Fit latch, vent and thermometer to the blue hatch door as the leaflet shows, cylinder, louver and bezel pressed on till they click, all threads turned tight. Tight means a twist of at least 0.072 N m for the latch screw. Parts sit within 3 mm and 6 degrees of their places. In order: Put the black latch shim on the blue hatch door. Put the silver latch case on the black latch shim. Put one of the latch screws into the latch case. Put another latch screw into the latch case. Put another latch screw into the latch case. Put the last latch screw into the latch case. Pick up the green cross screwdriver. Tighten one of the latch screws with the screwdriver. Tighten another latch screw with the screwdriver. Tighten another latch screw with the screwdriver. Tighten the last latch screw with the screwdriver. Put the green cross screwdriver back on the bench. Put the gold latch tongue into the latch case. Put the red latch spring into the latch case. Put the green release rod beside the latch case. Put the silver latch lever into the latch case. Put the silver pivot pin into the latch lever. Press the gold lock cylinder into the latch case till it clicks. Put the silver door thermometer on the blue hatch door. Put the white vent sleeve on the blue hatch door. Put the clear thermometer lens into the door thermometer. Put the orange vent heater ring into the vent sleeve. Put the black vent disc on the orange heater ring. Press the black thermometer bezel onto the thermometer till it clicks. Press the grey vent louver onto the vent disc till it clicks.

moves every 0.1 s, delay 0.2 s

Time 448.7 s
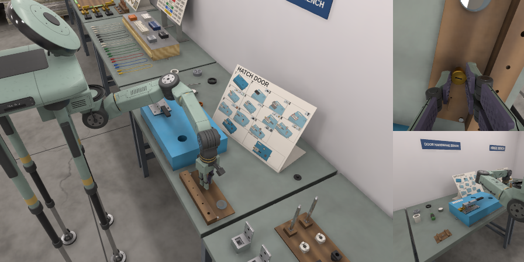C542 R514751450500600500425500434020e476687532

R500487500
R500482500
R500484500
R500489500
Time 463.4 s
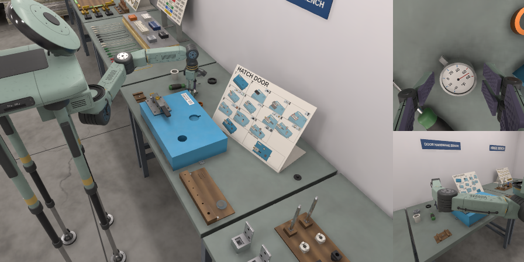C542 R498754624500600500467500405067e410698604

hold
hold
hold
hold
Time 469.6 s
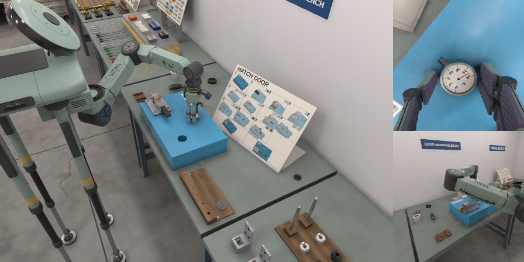C542 R501734542501600500466500406060e426678593

R500490500
R499482502500499500510
R497478511500496500500
R494480524500493500500
R490491540500489500500
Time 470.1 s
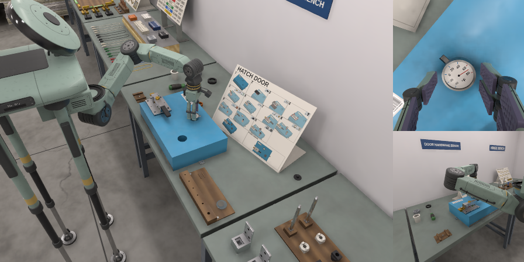C542 R501730542501600500467500406061e425676593

R487501551500485500500
R486506555500483500500
R486507556500483500500
R486506555500484501500
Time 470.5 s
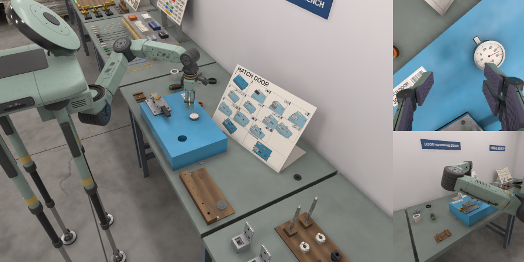C542 R496726562501600500486500401070e411676597

R486506555500483501500
R486507555500483500500
R486506555501483500500
R486506555501484500500
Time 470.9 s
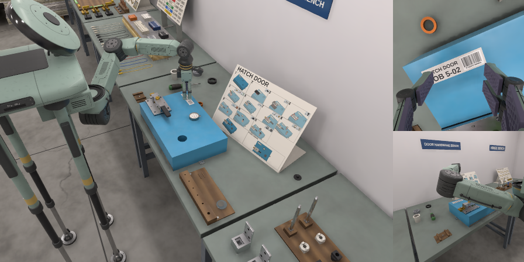C542 R490729586500600499512499401070e400678601

R486506556501484500500
R485507556500483500500
R486506554500483500500
R486506556501483500500
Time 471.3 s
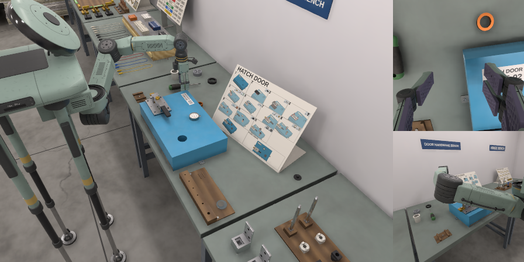C542 R484732611501600499537499407070e394681602

R486506557501483500500
R486507555501484501500
R486507556501484501500
R487506555501483500500
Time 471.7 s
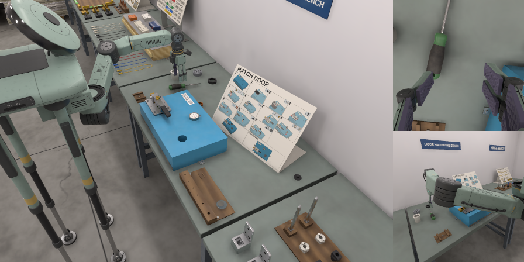C542 R478734636501600499560499420070e395684603

R488505552501484500500
R489505544501487500500
R492504534501490500500
R495502525502493500500
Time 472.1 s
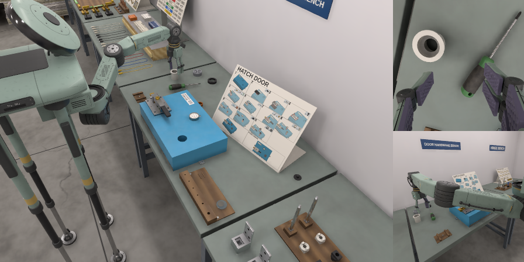C542 R472737659500600498577499437070e403688603

R498502515502496500500
R500501507501498500500
hold
hold
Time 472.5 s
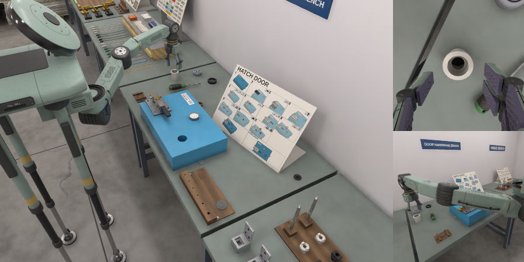C542 R469738669500600499583499445070e410690603

hold
R502507500
R502513500
R502516500501500500500
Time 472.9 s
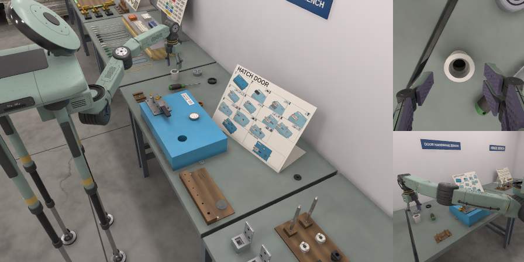C542 R470738669500600500583500445070e410690603

R501514501
R500512500
R500509500
hold
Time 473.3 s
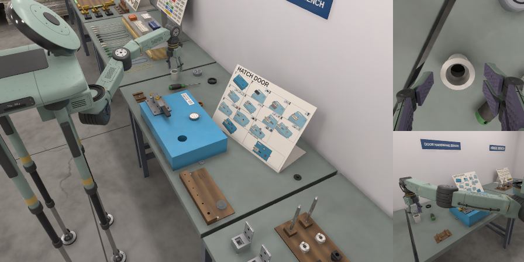C542 R470745669500600501583500445070e408693604

hold
R500500500500500500472
hold
hold
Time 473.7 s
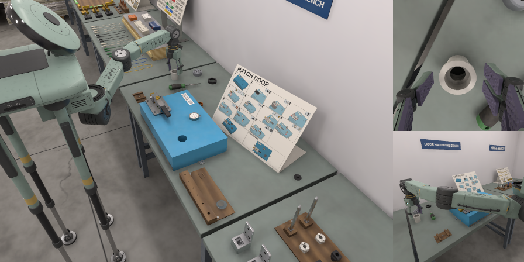C542 R471746669500600501583500445070e408694604

hold
hold
hold
hold
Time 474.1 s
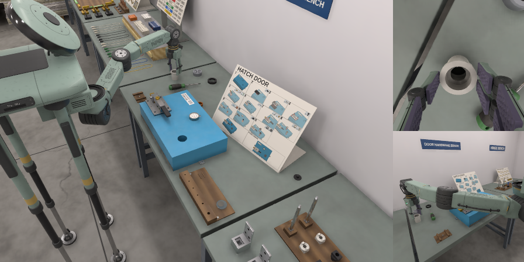C542 R471747669500600501583500445050e408694604

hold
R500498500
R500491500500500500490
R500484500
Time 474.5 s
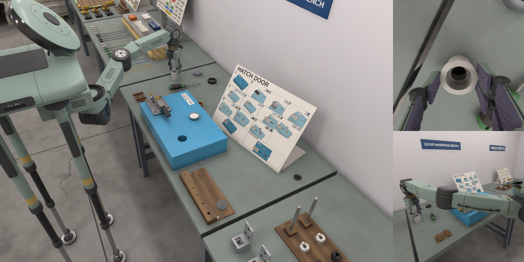C542 R471747669500600501583500445050e408694604

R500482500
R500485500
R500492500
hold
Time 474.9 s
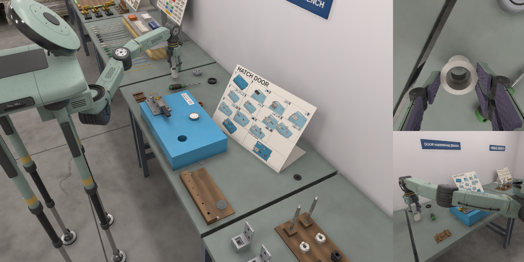C542 R470740669500600501583500445050e409691603

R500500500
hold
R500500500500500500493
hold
